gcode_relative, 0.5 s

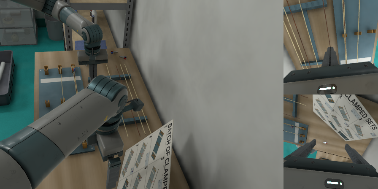R 396 -493 303, 0 0 -100, 0 -100 0, 128. L 528 52 109, 1 0 -100, -99 14 -1, 1. Base. Camera 271 -829 917, 38 62 -69, 90 -41 14

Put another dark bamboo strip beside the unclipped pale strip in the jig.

T1 G91 G1 X-0.3 Y-0.2 Z0.0
T2 G91 G1 X-115.8 Y17.5 Z-19.8 A0.0 B0.0 C0.0 S0.4
